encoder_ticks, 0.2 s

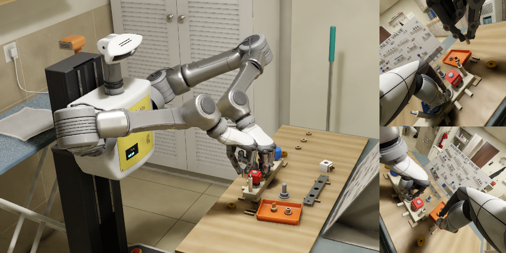R joints 116 75 -100 128 80 -50 59, 598 -151 141, 4 2 -100, 90 44 4, 0, tips 17 40 134, 18 59 135, 7 48 68, -11 46 60. L joints 106 48 -92 124 61 -66 93, 598 -20 64, 5 -2 -100, -96 29 -5, 2, tips 16 -37 134, 17 -61 136, 7 -48 70, -11 -45 62. Torso joints 534. Base. Camera 1184 -1477 954, -45 79 -42, 88 47 -6
3372,2902,914,3506,2962,1482,2723,0,17,40,134,18,59,135,7,48,68,-11,46,60,3253,2590,1000,3457,2739,1295,3106,2,16,-37,134,17,-61,136,7,-48,70,-11,-45,62,534,0,0,2048

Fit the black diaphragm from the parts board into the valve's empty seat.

3372,2902,914,3506,2962,1482,2723,0,16,50,130,19,48,132,7,48,68,-11,46,61,3252,2590,1000,3458,2737,1295,3107,0,17,-43,132,18,-54,133,7,-48,70,-11,-46,62,534,0,0,2048
